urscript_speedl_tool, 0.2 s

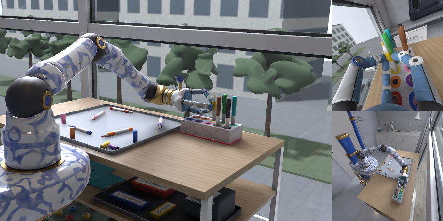R 165 338 1363, 88 6 -47, -34 79 -52, 11, tips 0 -13 144, 16 9 146, -8 -1 145. Base. Camera 1222, 1 25 97, 100 -2 0

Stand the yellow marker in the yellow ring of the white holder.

speedl(in_tool([0.068, -0.028, -0.095, -0.22, -0.13, 0.09]), a=5)
rq_move(223)
set_thumb([0.000, -0.026, 0.000])
set_index([0.019, 0.011, -0.004])
set_middle([-0.034, 0.021, 0.003])
set_base([0.000, 0.000, 0.00])
